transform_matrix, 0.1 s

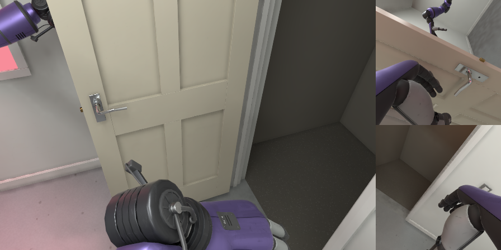R 758 -172 1154, 0 0 -100, 100 0 0, 168, tips 26 -19 216, 37 182 218, 7 183 219, -22 184 213, -49 181 180. L 585 814 1112, 55 -17 -81, -25 90 -36, 70, tips 26 -34 218, 37 -130 219, 7 -130 219, -22 -131 213, -48 -135 191. Camera 597 -408 1808, 22 69 -68, 95 -31 -1
right matrix: 0.001 1.000 0.000 0.758 1.000 -0.001 -0.001 -0.172 -0.001 0.000 -1.000 1.154; gripper: 0.168; thumb: 0.026 -0.019 0.216; index: 0.037 0.182 0.218; middle: 0.007 0.183 0.219; ring: -0.022 0.184 0.213; little: -0.049 0.181 0.180
left matrix: -0.793 -0.255 0.553 0.585 -0.409 0.896 -0.174 0.814 -0.451 -0.364 -0.815 1.112; gripper: 0.070; thumb: 0.026 -0.034 0.218; index: 0.037 -0.130 0.219; middle: 0.007 -0.130 0.219; ring: -0.022 -0.131 0.213; little: -0.048 -0.135 0.191

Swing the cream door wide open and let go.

done
